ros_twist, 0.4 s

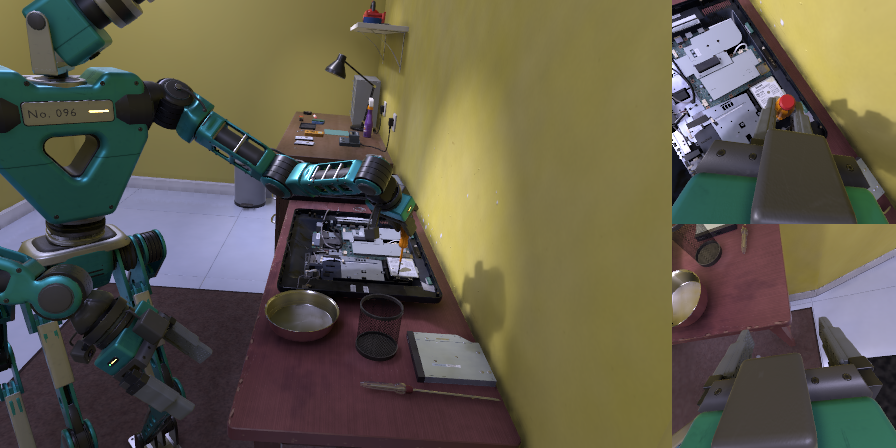R 582 -27 85, 48 57 -67, 72 -69 -6, 94. L 526 538 165, -4 71 -70, 100 6 0, 24. Camera 1057 -265 549, -63 68 -38, 71 70 8

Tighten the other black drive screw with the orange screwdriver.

right_twist: {linear: {x: 0.000, y: 0.000, z: 0.000}, angular: {x: 0.00, y: 0.00, z: 0.00}}
right_gripper: {position: 0.094}
left_twist: {linear: {x: 0.038, y: 0.041, z: 0.014}, angular: {x: 0.00, y: 0.00, z: 0.03}}
left_gripper: {position: 0.000}
